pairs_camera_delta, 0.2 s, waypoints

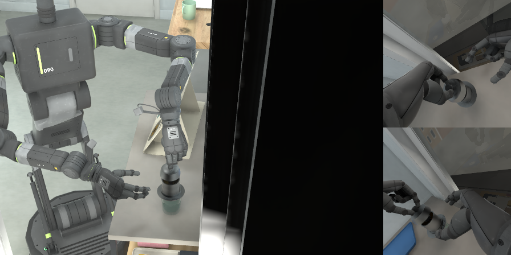R -168 181 1668, 85 7 52, 40 55 -73, 77, tips 15 0 124, 24 92 126, 6 93 125, -10 40 66, -21 39 59. L -73 122 1676, -3 80 60, -23 -59 77, 4, tips 15 -33 124, 16 -60 125, 7 -45 63, -10 -43 55, -22 -41 51. Base. Camera 1311, 3 -80 -60

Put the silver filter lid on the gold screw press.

R: position x=+1 y=-1 z=+0 rotation rx=-0.1 ry=+0.0 rz=+0.0 thumb thumb_x=+0 thumb_y=+0 thumb_z=+0 middle middle_x=+0 middle_y=+0 middle_z=+0 ring ring_x=+0 ring_y=+0 ring_z=-1 little little_x=+0 little_y=+0 little_z=+0 | L: position x=+0 y=+7 z=+6 rotation rx=-0.1 ry=-0.1 rz=+0.1 grip=-4 thumb thumb_x=+1 thumb_y=-13 thumb_z=-4 index index_x=+2 index_y=+12 index_z=-4 middle middle_x=+0 middle_y=+0 middle_z=+0 ring ring_x=+0 ring_y=+0 ring_z=+0 little little_x=+0 little_y=+0 little_z=+0 | base forward=+0 left=+0 turn_left=+0.0
